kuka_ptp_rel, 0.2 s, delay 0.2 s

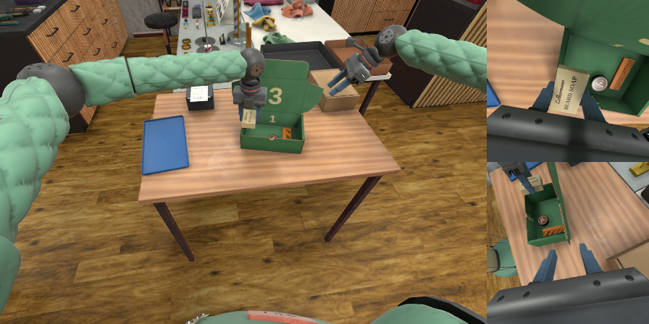R joints 81 63 -86 90 116 -64 -59, 844 -389 201, 12 58 -81, 98 -20 0, 44. L joints 82 18 -93 87 83 -84 59, 805 -85 115, 0 0 -100, -20 -98 0, 49. Torso joints 712. Head -5 50. Camera 142 -11 666, 63 -5 -77, -8 -100 0

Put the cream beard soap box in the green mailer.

R: PTP_REL {A1 0.00, A2 -0.03, A3 -0.04, A4 0.08, A5 -0.09, A6 0.07, A7 0.09}
L: PTP_REL {A1 -2.09, A2 -1.31, A3 -1.28, A4 -2.79, A5 -1.46, A6 2.29, A7 -1.00}
L: GRIP(43.9)
SET_torso({t1 0.9})
